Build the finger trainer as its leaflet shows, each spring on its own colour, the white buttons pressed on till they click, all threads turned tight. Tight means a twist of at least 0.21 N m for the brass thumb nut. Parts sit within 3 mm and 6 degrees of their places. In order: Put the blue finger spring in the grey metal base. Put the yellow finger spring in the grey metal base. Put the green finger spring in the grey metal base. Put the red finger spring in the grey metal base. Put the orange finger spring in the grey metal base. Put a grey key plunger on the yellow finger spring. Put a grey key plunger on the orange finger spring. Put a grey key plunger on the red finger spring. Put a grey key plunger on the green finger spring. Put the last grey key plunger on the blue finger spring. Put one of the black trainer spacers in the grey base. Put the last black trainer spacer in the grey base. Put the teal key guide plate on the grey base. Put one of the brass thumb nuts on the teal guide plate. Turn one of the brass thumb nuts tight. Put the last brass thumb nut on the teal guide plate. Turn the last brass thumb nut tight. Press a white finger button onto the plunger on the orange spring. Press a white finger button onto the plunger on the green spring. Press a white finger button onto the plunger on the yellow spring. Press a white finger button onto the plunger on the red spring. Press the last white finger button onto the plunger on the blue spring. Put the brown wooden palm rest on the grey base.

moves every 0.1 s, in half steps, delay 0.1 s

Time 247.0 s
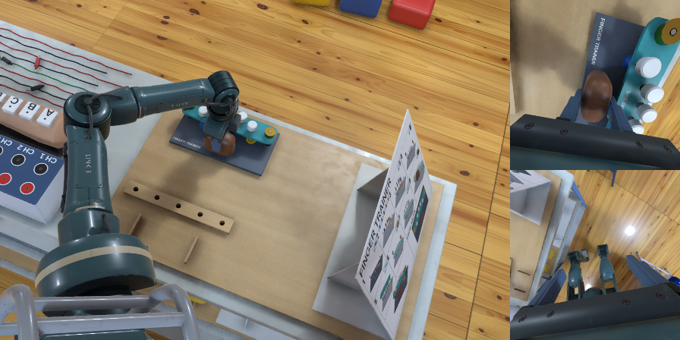C560 R544727262500600500531500405110e554682188 L499790432500600500536500593043e435718396

L500514498498500500500
L500508498
hold
L500506498
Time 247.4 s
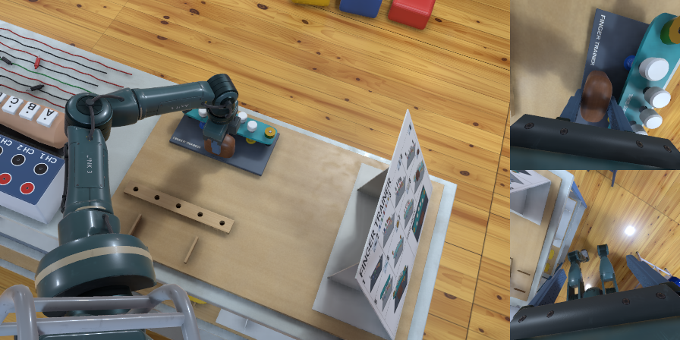C560 R544727262500600500531500405110e554682188 L499793432500600500536500593043e436718396

hold
L500506498500500500510
L500506498500500500508
hold
hold
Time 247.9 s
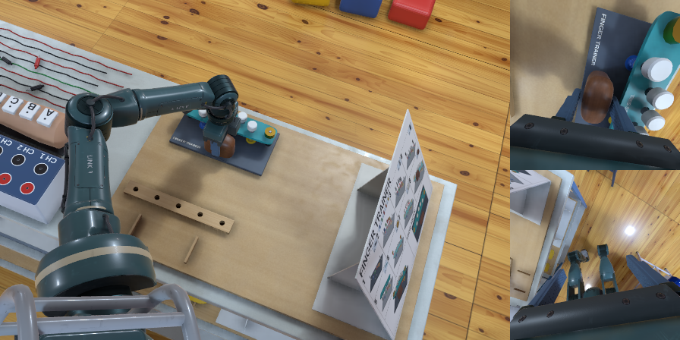C560 R544727262500600500531500405110e554682188 L499793432500600500536500593051e436719396

L500498500
L500486500
L500468500
L500444500
L498422498500500500509
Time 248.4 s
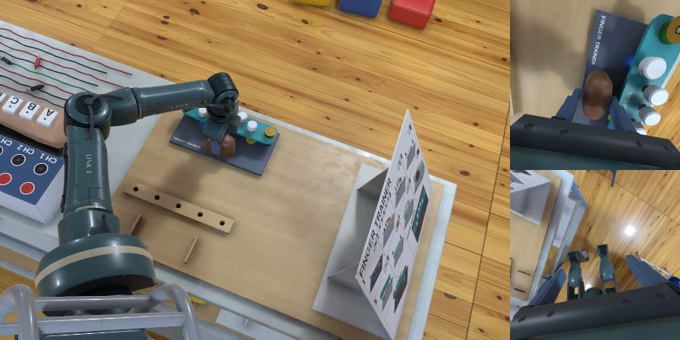C560 R544727262500600500531500405110e554682188 L499790432500600500536500593051e435718396

L496410491
L493410484
L489414475
L484418466
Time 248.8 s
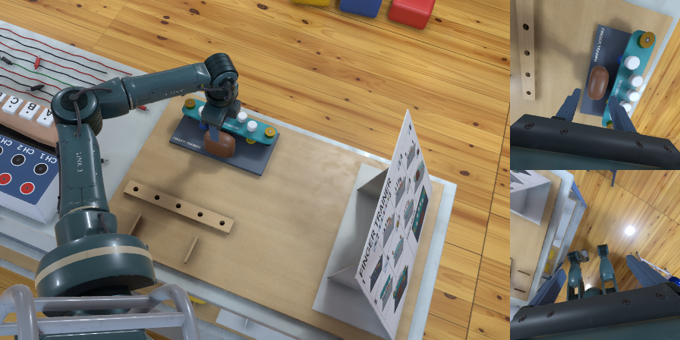C560 R544727262500600500531500405110e554682188 L498772430501600500536500593051e431713395

L481428453
L478444449
L485480464e477488491
L493512482
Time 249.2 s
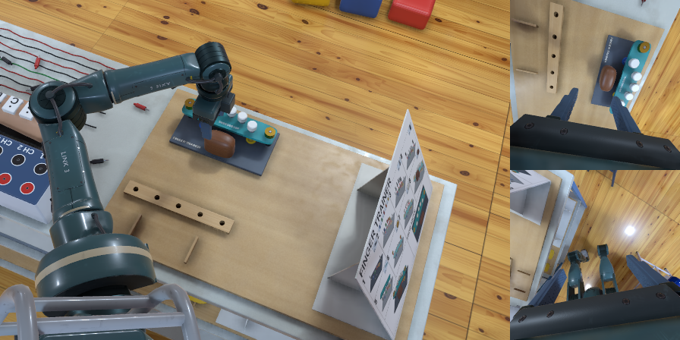C560 R544727262500600500531500405110e554682188 L494756421501600500536500593060e424706392

L499518494
hold
L498500500
hold
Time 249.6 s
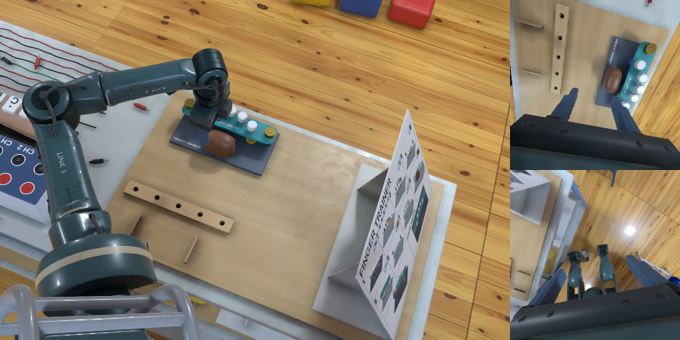C560 R544727262500600500531500405110e554682188 L493758418500600500536500593060e423706392

hold
hold
hold
hold
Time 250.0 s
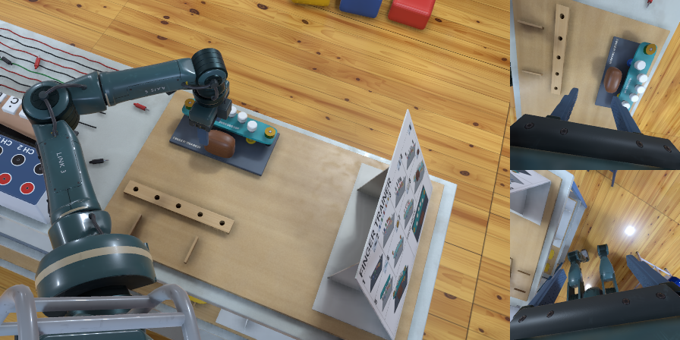C560 R544727262500600500531500405110e554682188 L493757418500600500536500593060e423706392

hold
hold
hold
hold
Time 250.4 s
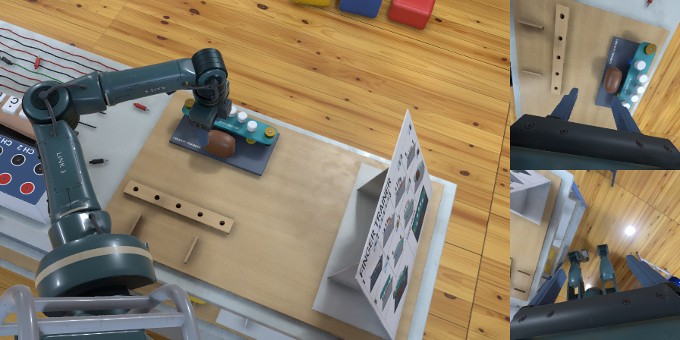C560 R544727262500600500531500405110e554682188 L493757418500600500536500593060e423706392

done
